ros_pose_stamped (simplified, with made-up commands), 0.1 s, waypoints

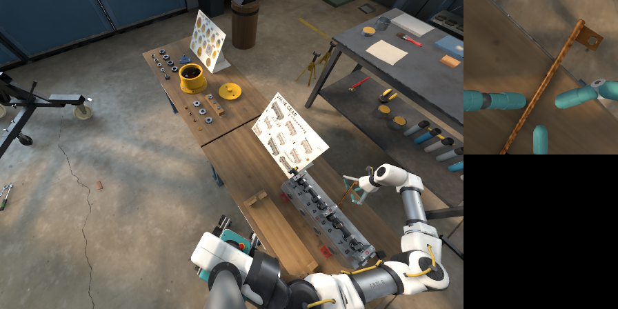R 623 -460 14, -1 0 -100, -30 -95 1, 34, tips 0 -24 168, 20 12 167, -20 12 168. Base. Camera 97 19 1010, 39 21 -90, 46 -89 -1
pose: {position: {x: 0.6227, y: -0.4603, z: 0.0141}, orientation: {x: 0.988, y: -0.153, z: -0.005, w: 0.002}}
gripper: {position: 0.0342}
thumb: {thumb_x: 0.0000, thumb_y: -0.0238, thumb_z: 0.1675}
index: {index_x: 0.0203, index_y: 0.0117, index_z: 0.1673}
middle: {middle_x: -0.0203, middle_y: 0.0115, middle_z: 0.1676}
base: {forward: 0.0000, left: 0.0000, turn_left: 0.000}

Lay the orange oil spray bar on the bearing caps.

pose: {position: {x: 0.5466, y: -0.4381, z: 0.0376}, orientation: {x: 0.989, y: -0.150, z: -0.010, w: -0.003}}
thumb: {thumb_x: 0.0000, thumb_y: -0.0240, thumb_z: 0.1675}
index: {index_x: 0.0204, index_y: 0.0121, index_z: 0.1671}
middle: {middle_x: -0.0208, middle_y: 0.0120, middle_z: 0.1675}
base: {forward: 0.0002, left: -0.0006, turn_left: 0.001}
